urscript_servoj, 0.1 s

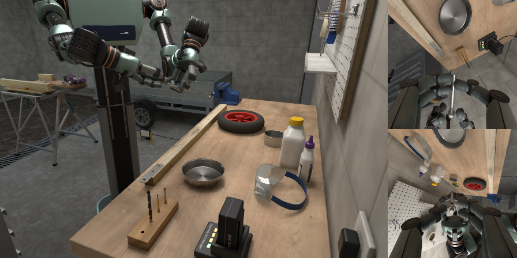R joints 57 -12 42 55 -92 170, 643 89 1229, -9 87 -48, -92 -26 -30, 19, tips 0 -18 145, 12 17 147, -12 18 146. L joints 33 2 94 28 -99 -158, 637 152 1186, 40 -43 -81, 91 28 30, 0, tips 0 11 129, 12 -6 130, -12 -7 130. Torso joints 918. Camera 1409 -112 1390, -86 35 -38, 38 93 0
servoj([0.9934, -0.2128, 0.7310, 0.9531, -1.6014, 2.9583]) # right
rq_move(216) # right
set_thumb([0.000, -0.018, 0.145]) # right
set_index([0.012, 0.017, 0.147]) # right
set_middle([-0.012, 0.018, 0.146]) # right
servoj([0.5726, 0.0432, 1.6361, 0.4927, -1.7333, -2.7500]) # left
rq_move(255) # left
set_thumb([0.000, 0.011, 0.129]) # left
set_index([0.012, -0.006, 0.130]) # left
set_middle([-0.012, -0.007, 0.130]) # left
set_torso([0.918])

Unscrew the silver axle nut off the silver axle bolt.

servoj([1.0011, -0.2118, 0.7176, 0.9571, -1.5983, 2.9369]) # right
rq_move(235) # right
set_thumb([0.000, -0.014, 0.145]) # right
set_index([0.012, 0.013, 0.147]) # right
set_middle([-0.012, 0.014, 0.146]) # right
rq_move(254) # left
set_thumb([0.000, -0.003, 0.119]) # left
set_index([0.012, 0.004, 0.123]) # left
set_middle([-0.012, 0.007, 0.120]) # left
